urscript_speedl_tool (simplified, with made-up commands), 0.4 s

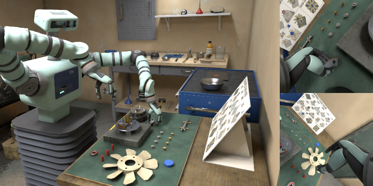R -145 308 862, 0 100 0, 93 0 -37, 31, tips 12 9 104, 13 69 105, 5 37 62. L 46 554 1130, -31 94 15, -85 -34 41, 20, tips 13 -24 105, 20 -56 105, 6 -56 106. Base. Camera 583, -1 32 95, 100 4 0

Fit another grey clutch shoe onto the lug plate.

right: speedl(in_tool([0.000, 0.000, 0.000, 0.00, 0.00, 0.00]), a=5)
right: rq_move(157)
right: set_thumb([0.000, 0.000, 0.000])
right: set_index([0.000, 0.000, 0.000])
right: set_middle([0.000, 0.000, 0.000])
left: speedl(in_tool([0.001, 0.010, -0.025, 0.00, 0.00, 0.00]), a=5)
left: rq_move(251)
left: set_thumb([0.005, -0.046, -0.020])
left: set_index([-0.005, 0.029, -0.009])
left: set_middle([-0.001, 0.027, -0.011])
set_base([0.000, 0.000, 0.000])
